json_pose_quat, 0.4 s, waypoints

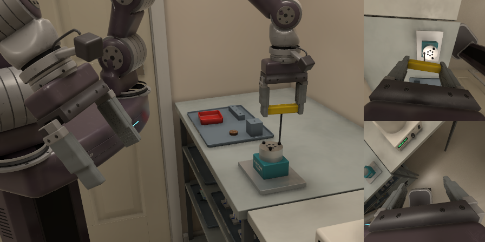R 322 -245 280, 47 11 -87, 8 -99 -8, 94. L 467 233 184, -1 0 -100, -88 -48 1, 75. Base. Camera 601 -594 503, -41 83 -38, 91 41 -7
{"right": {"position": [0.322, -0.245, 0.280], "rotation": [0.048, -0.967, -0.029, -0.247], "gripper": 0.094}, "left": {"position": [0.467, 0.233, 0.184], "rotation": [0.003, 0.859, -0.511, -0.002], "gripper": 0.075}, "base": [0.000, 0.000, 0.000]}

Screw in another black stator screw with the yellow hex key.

{"left": {"position": [0.464, 0.232, 0.183], "rotation": [0.007, 0.531, -0.847, 0.001], "gripper": 0.065}}
